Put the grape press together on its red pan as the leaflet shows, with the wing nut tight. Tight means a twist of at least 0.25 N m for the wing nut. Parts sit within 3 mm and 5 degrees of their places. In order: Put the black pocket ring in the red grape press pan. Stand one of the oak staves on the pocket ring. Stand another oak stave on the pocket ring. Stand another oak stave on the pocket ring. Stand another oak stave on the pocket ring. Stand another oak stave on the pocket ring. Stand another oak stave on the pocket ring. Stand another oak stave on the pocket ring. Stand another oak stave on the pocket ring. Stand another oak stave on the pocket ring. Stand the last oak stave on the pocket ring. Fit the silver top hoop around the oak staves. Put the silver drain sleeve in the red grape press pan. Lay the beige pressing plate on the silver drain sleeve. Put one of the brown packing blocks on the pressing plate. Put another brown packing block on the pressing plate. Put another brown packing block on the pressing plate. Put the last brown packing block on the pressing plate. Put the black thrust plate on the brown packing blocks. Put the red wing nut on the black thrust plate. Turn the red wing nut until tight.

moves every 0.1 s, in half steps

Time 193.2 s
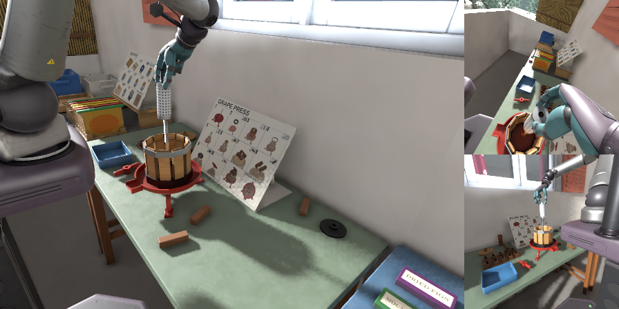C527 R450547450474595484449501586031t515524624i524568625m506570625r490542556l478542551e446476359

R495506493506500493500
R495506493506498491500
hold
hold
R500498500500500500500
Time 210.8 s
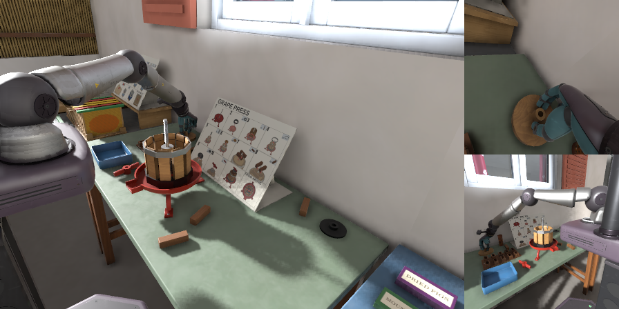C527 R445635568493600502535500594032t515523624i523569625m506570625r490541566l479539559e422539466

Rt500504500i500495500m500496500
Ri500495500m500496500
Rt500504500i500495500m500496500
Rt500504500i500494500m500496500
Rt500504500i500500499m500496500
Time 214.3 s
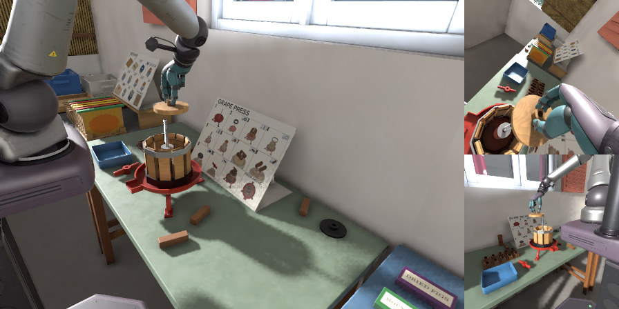C527 R452561459496600497443500582018t515529624i523562625m506562625r490543556l478542551e443471367

R482502431497482503500
R490526459
R496530481500494502500
hold
hold
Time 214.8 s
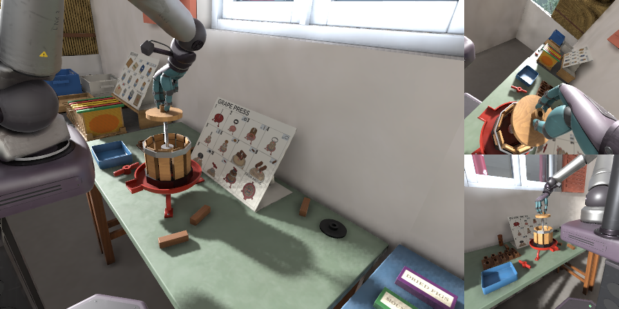C527 R450564450495600496436500577018t515529624i523562625m506562625r489543556l478542551e441472362

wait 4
R500500500
hold
hold
hold
R500506502504500501500
R500510502508500502500
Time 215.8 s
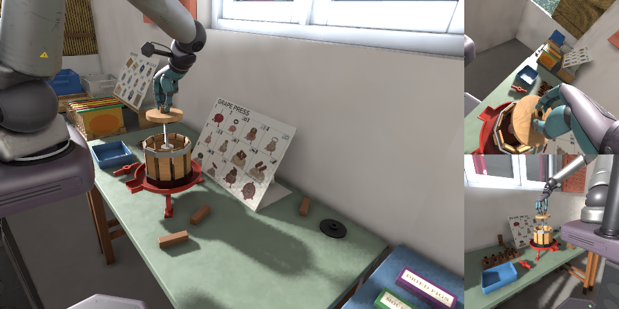C527 R450565450495600497436499577018t515529624i523562625m506562625r489543556l478542551e442472362

hold
R500504500
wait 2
R500500498
R500502498
hold
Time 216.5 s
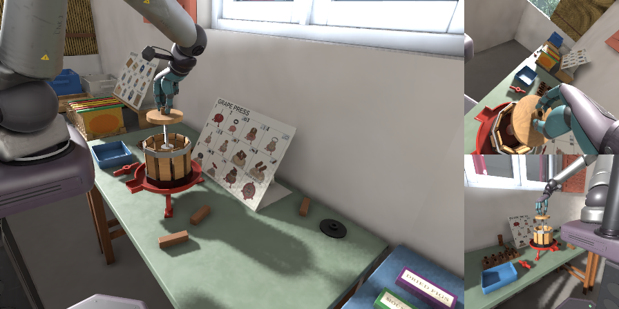C527 R450566450494600499436497577018t515529624i523562625m506562625r489543556l478542551e443473361

R500504498
R498506498
R498508498
R498510500
R498512500
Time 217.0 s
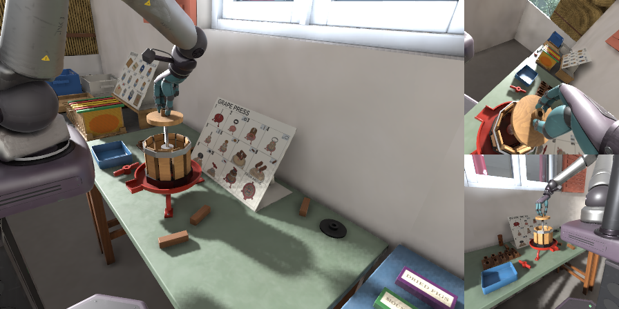C527 R450567450494600499436497577018t515529624i523562625m506562625r489543556l478542551e444474361

R498512500
hold
hold
R500500500t501510498m499497499
hold
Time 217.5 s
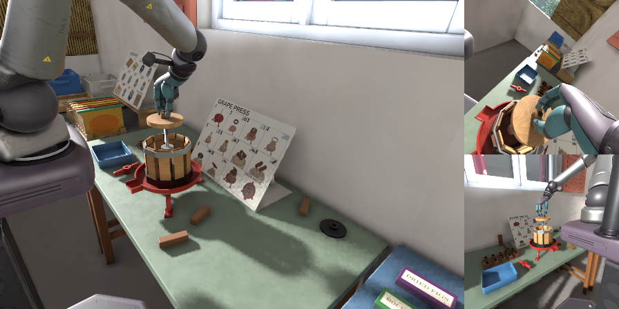C527 R450569450494600499436497577018t515529624i523562625m506562625r489543556l478542551e445475361

hold
R500526500502500500500
R500554500
R500582500
R500590500
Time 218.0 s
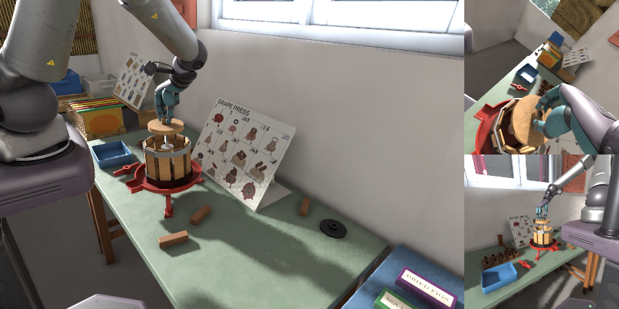C527 R451576450494600500436496577018t515529624i523562625m505562625r489543556l478542551e450478362

R498582500
R498566500t501508498i499494498m500498499
R500546500t500503500i500498500m500499500
R500530500t500499500i500501500m500501500
R500518500t500497500i500503500m500504500
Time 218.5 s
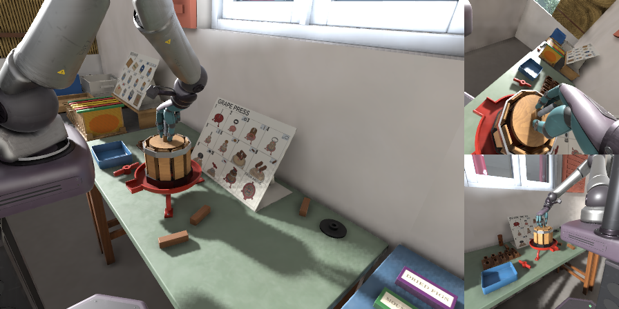C527 R451589450494600500436496577020t515527625i524563626m505562625r489543556l478542551e458485364

Rt500495500i500505500m500506500
R498502498t500490499i500512499m500510500r500499502l501498503
Rt500494500i500509500r500498506l500499503
Rt500497500i500505500m501505500r500499505l501498506
Rm501502500l500499503
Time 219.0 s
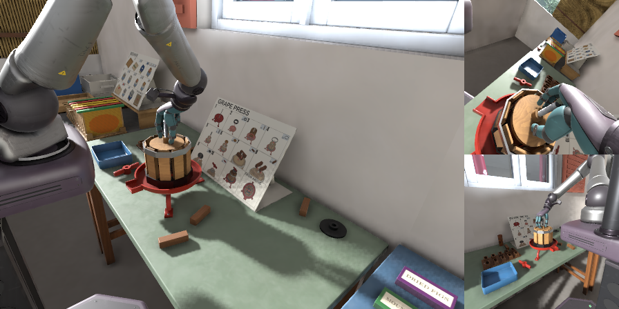C527 R451590450494600500436496577039t515519624i524574625m506572625r490541561l478541554e459485364

R498484500r500500502l501498504
R498454500t500501500r500500502l501499503
R500416498e445452488
R500382498r500500502
R502370490498502500500t500503500i500498500m500499500r500499503l500500501
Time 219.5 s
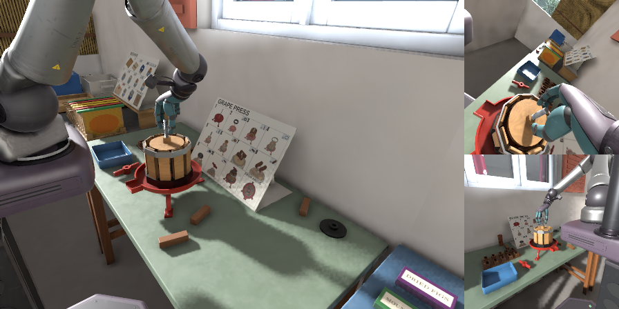C527 R451579450494600500436496577038t515520625i524573626m506573625r490541564l479539558e452479363

R507378477498504500500t501507499i500496499m500497499r500499501l500501500
R514414454494506499500t500502500i500499500m500499500r500499501l500500501
R523460431492508498500t500506499i500497500m500497500r500500499l501500500
R529512412488510497500t500501500i500500501m500500501r500500501l500500501
R534556399486512497500t500505499i500497499m500498499r500500499l500500499
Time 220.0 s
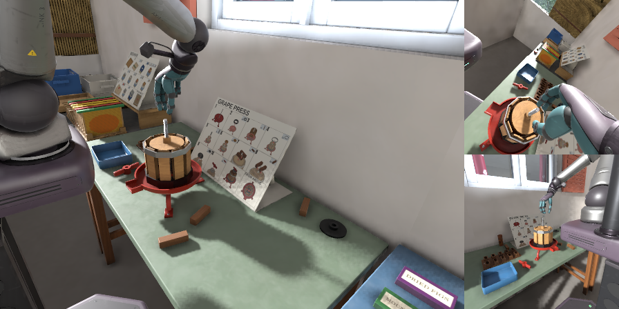C527 R454564441496600497439500579029t515526624i524570626m506570625r490540565l479539559e436470357

R538586392484514497500t500498501i500499500m500499500r500500501l500500501
R539600388485514495500
R539606388485514495500
R539606388487514495500t500499500
R538608390486514497500
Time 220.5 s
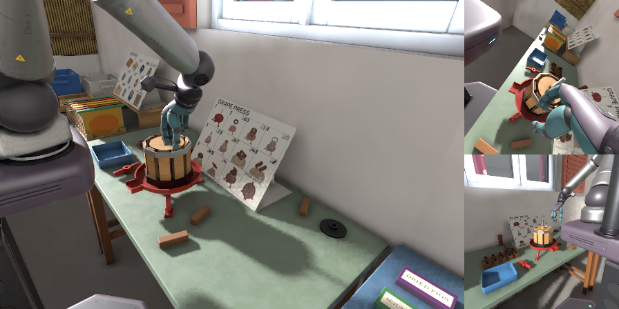C527 R462583418497599487448510585029t515525625i524569626m506569625r490540566l478539560e438474350

R537608395486512497500
R533610405486512497500
R528612418488510497500
R522612435490508498500
R517612450493506496500
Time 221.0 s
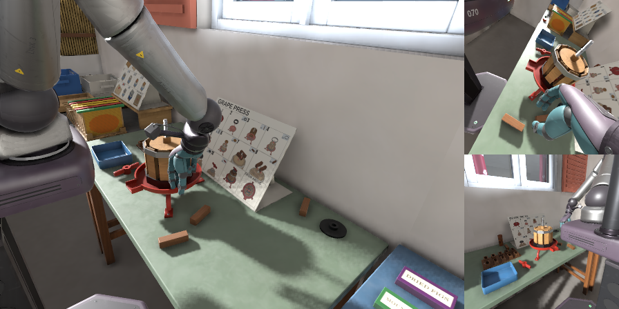C527 R469606399497598479455517588029t515525625i524569626m506569625r490540566l478539560e448484345

R512608464495504497500
R507604475
R503596484
R502586492498500500500
R499566496
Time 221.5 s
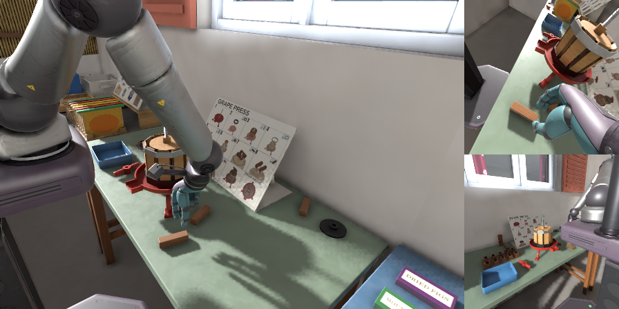C527 R471626394497597477457520588029t515525625i524569626m506569625r490540566l478539560e460498343

R498540498
hold
hold
hold
hold
R500514502
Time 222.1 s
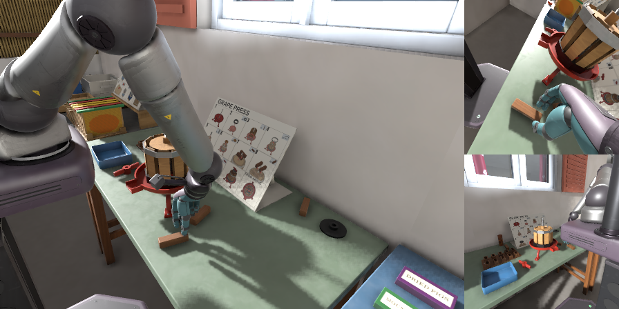C527 R470632393497597476457520588029t515525625i524569626m506569625r490540566l478539560e463502344

R502526500498500498500
R502536500
R500534500t500506500i500494500m500495500
R498524500
Ri500494500m500495500
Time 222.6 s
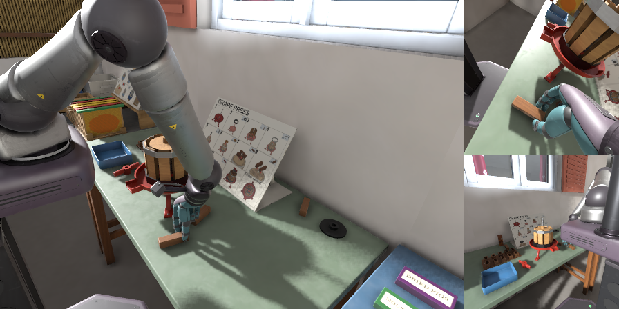C527 R471637394498597476457521588022t515528625i524565626m506566625r490540566l478539560e466506345

Rt500501500i500499500m499500500
R500502500t501507498i499496499m500498499r500500499l500500499
Rt501514496i499494498m500495498r500500497l501500497
R500496500t501517494i499492497m500493497
R498470502t501515495i499491497r500500497l501501497
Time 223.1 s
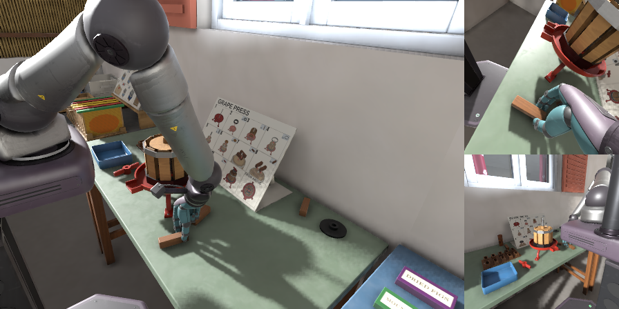C527 R471638394498597476457521588018t515531624i524564626m506564625r490540564l479539558e466506345

R491436502500496500500t501516495i499490497m500492497r500500497l501501497
R472402508500486500500
R448382513500470500500r500500497l500500498
R411386524500450500500r500501497l500500498
R383400530500434500500
